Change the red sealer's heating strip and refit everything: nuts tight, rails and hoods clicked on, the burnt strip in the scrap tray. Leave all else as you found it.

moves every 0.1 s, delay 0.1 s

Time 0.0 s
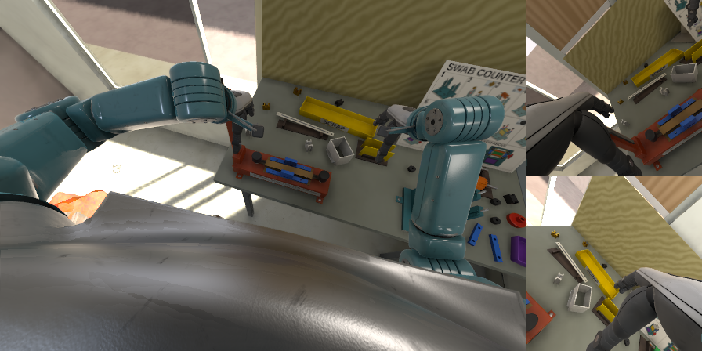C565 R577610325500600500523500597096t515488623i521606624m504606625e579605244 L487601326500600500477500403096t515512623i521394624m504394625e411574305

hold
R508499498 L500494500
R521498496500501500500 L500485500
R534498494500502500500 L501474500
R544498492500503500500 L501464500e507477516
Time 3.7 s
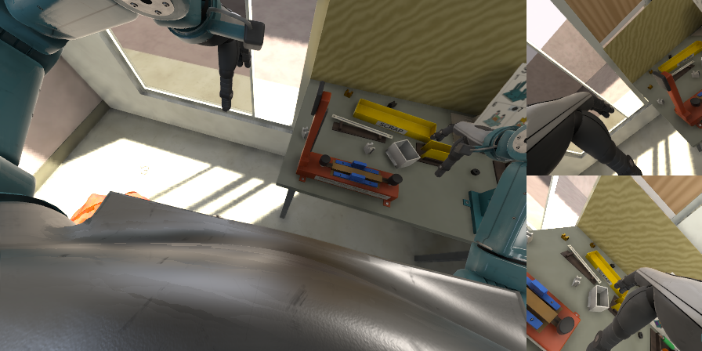C565 R617615318500600500530500595096t515488623i521606624m504606625e595602233 L487566326500600500477500403096t515512623i521394624m504394625e414542317

hold
Ri501500500
Ri502500500m501500500
Rm502500500
Rm502500500
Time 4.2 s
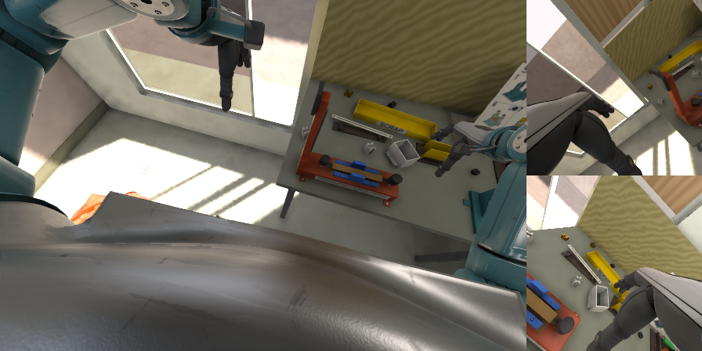C565 R617616318500600500530500595096t515488623i523605624m505606625e595602233 L487566326500600500477500403096t515512623i521394624m504394625e414542317

Ri501500500
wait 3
R498504496t500505501i500492501m500494500 L491500503e487494495
R494510493t500510501i500486501m500489500 L483500505e476490490
R489521494t500512501i500486501m500488500 L486500504e482494492
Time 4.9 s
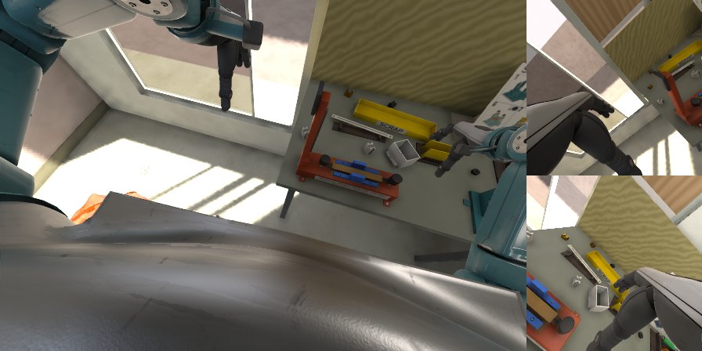C565 R617616317500600500530500595096t515489623i524603625m506605625e595602233 L486566327500600500477500403096t515512623i521394624m504394625e412541316

R487532498t500513500i500489500m500488500 Le493498497
R489539500t500512500i500489500m500488500
R491539500t500512500i500490500m500488500
R493534500t500506500i500496500m500490500
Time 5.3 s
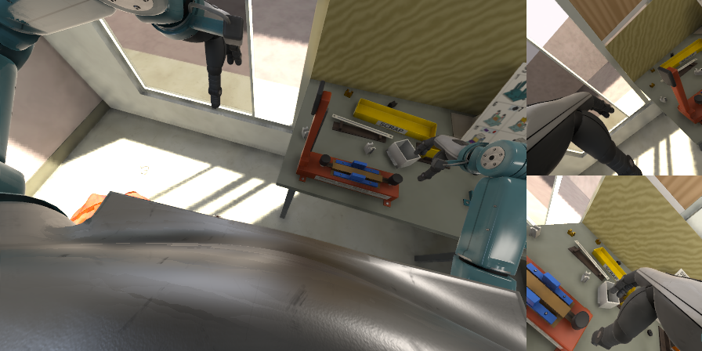C565 R612628316500600500530500595069t515504624i524587626m506590625e589605227 L483566328500600500477500403096t515512623i521394624m504394625e407539314

R495528500500501500500t500505500i500496500m500495500
R497520500t500504500m500497500
R499512500t500508499i500495499m500496499 L500500500
R500505500t500501500i500499500m500499500
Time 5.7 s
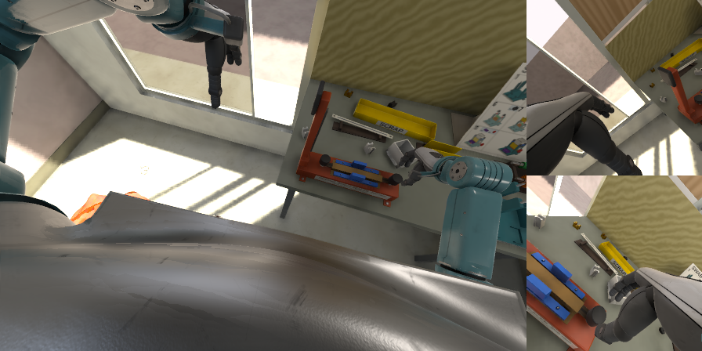C565 R610640316500600500531500595053t515512624i524580626m506581625e585607225 L483566328500600500477500403096t515512623i521394624m504394625e407539314

Rt500506500i500497500m500497500
Rt500498500i500502500m500501500
hold
Rt500497500
R500499500 L500502500
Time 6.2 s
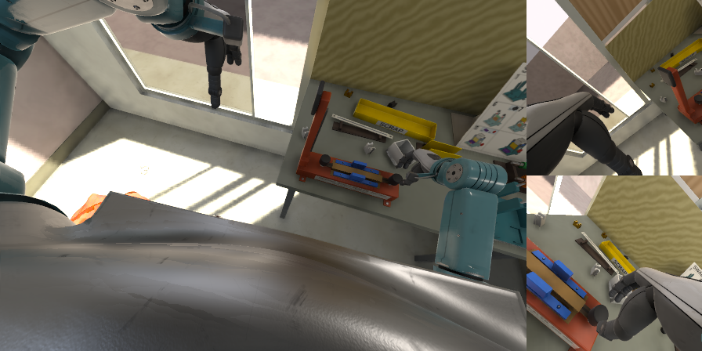C565 R610641316500600500531500595048t515516624i524579625m506579625e585608224 L483566328500600500477500403096t515512623i521394624m504394625e407539314

Re500504501 L500505500e503511501
Re502508501 L500508500e504519503
Re503511502 L500512501e505522503
Re504513503 L501514501e504522503
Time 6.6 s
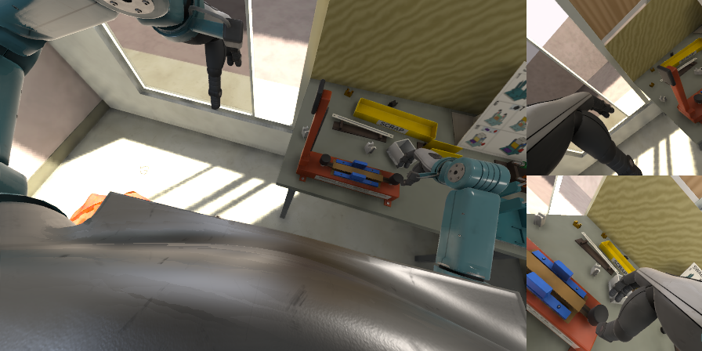C565 R610640315500600500531500595050t515514624i524580625m506579625e585607224 L482567327500600500477500403096t515512623i521394624m504394625e408542314

Re504515504 L500516500e505524504
R500498500e505517504 L500518500e505527504
Re506518505 L500520500e505527504
Re506519506 L500521500e504528505
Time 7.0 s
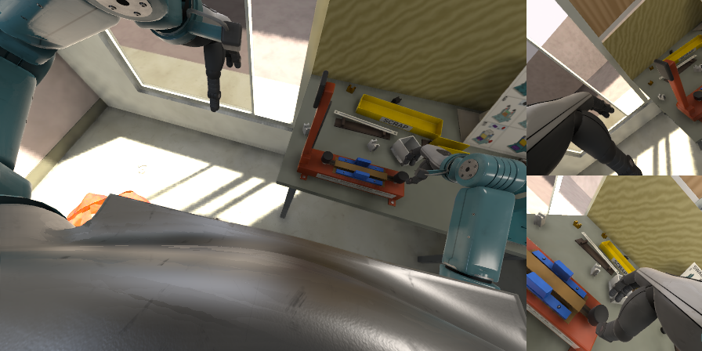C565 R610633314500600500531500595050t515514624i524580625m506579625e586607224 L482567326500600500477500403096t515512623i521394624m504394625e409545314

R501500500e507519507 L500521500e505528505
Re507519507 L500521500e505528505
Re507518508 L500520500e505527505
Re506517508 L500519500e505525505
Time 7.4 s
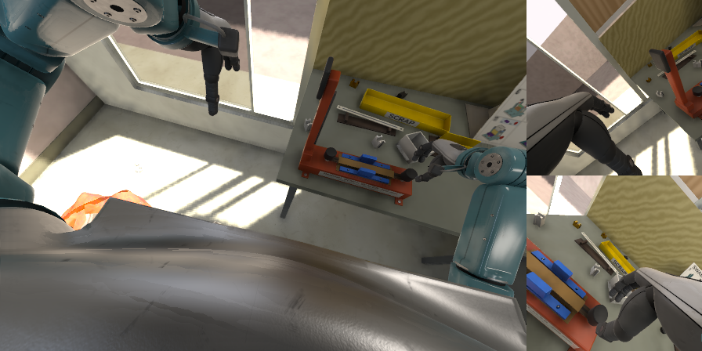C565 R609624311500600500531500595050t515514624i524580625m506579625e589606225 L482567324500600500477500403096t515512623i521394624m504394625e410548314

R500500500e506516508 L500517500e503520505
Re505513507 L500515500e501514504
R500501500e504511506 L500512500e500510503
Re503508504 L500509499e500507503
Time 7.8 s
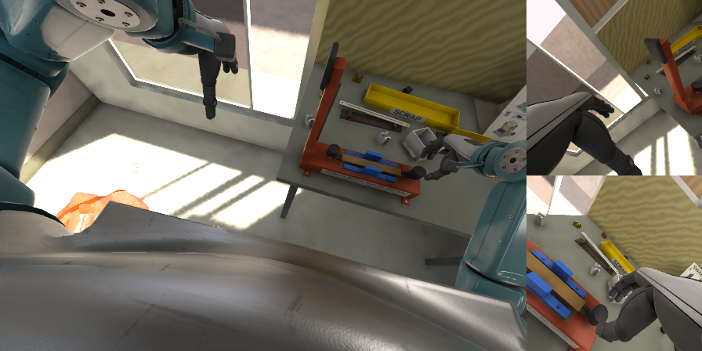C565 R609616309500600500531500595050t515514624i524580625m506579625e591605226 L481566321500600500477500403096t515512623i521394624m504394625e411549313

L500506499e500505502
hold
hold
hold
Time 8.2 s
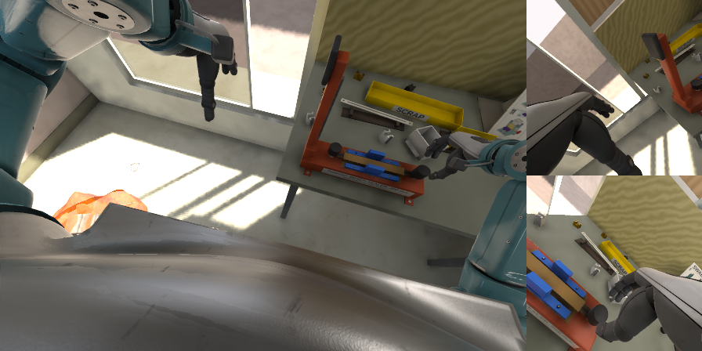C565 R608613308500600500531500595050t515514624i524580625m506579625e591604226 L481566320500600500477500403096t515512623i521394624m504394625e411548313

hold
R500509500t500503500i500498500m500498500
R500516500t500506500i500495500m500496500
R500519500m500496500 L500500500
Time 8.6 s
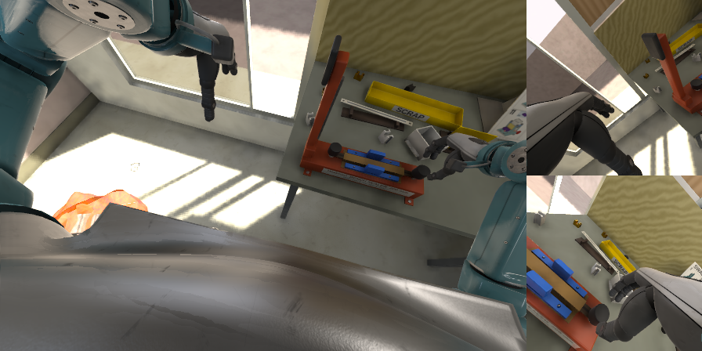C565 R608615308500600500531500595048t515515624i524579625m506579625e591605225 L481566320500600500477500403096t515512623i521394624m504394625e411548313

R500518500t500504500i500495500m500496500
R500514501t500504500i500495500m500496500
R500510500m500496500
R500505500t500504500i500496500m500496500
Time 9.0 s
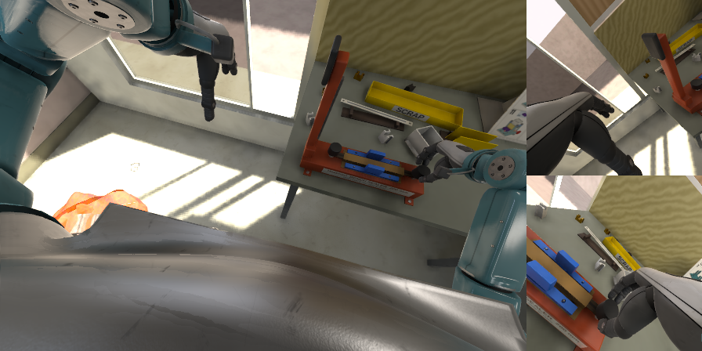C565 R608622308500600500531500595037t515520624i524572625m506573625e589606223 L481566320500600500477500403096t515512623i521394624m504394625e411548313

Rt500498500i500496500m500496500
Rt500498500i500496500m500496500
Ri500496500m500496500
Ri500496500m500496500
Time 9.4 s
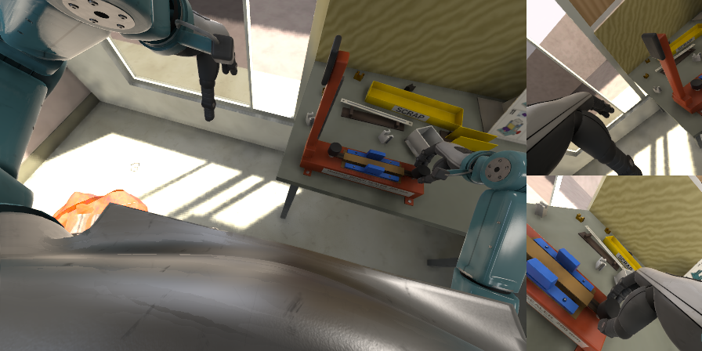C565 R608623308500600500531500595033t515520624i524568625m506568625e589606222 L481566320500600500477500403096t515512623i521394624m504394625e411548313

Ri500496500m501496500
Ri500495500m501496500
Ri500501500m500496500
Rt500507499i500497499m500498499
Rt501519496i499492497m499494497
R500498500t502528492i498486496m499489495
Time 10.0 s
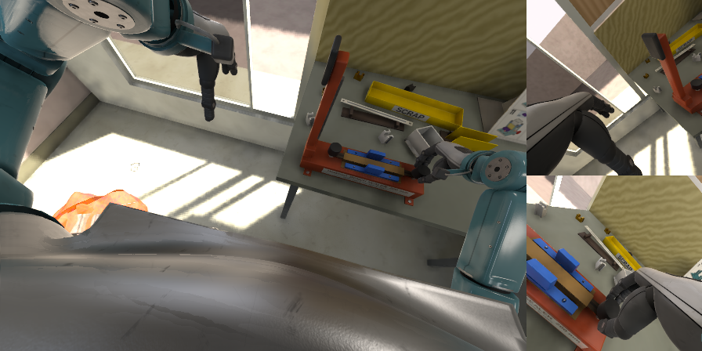C565 R608623308500600500531500595029t515521624i524565625m507564625e589606222 L481566320500600500477500403096t515512623i521394624m504394625e411548313

R500495501t502521495i498489497m499491496
R500493501t503522494i498487496m500489495
R501491502t503526492i498486495m500488495
R501489502501500500500t504529491i498484495m500487494
